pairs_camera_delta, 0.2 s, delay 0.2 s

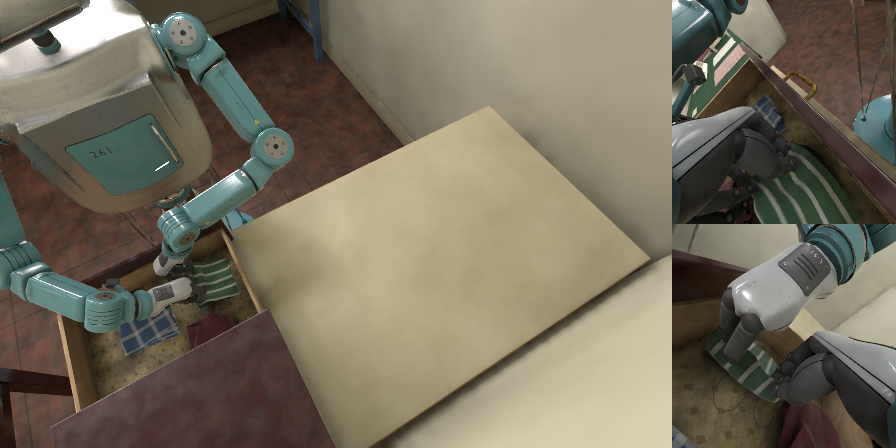R -364 189 956, 20 37 91, 85 -52 3, 0, tips 14 35 124, 22 48 125, 4 50 125. L -404 123 992, 20 37 91, 86 -52 3, 0, tips 14 -36 125, 21 -50 125, 4 -51 125. Base. Camera 1005, -3 -46 -89

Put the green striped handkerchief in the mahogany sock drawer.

R: position x=-39 y=+39 z=+23 rotation rx=+1.0 ry=+1.5 rz=-0.9 thumb thumb_x=+3 thumb_y=+19 thumb_z=-7 index index_x=-2 index_y=-9 index_z=-4 middle middle_x=+0 middle_y=-5 middle_z=-3 | L: position x=-41 y=+38 z=+23 rotation rx=+0.8 ry=+1.4 rz=-1.3 thumb thumb_x=+3 thumb_y=-20 thumb_z=-8 index index_x=+0 index_y=+11 index_z=-5 middle middle_x=+1 middle_y=+6 middle_z=-3 | base forward=+0 left=+0 turn_left=+0.0
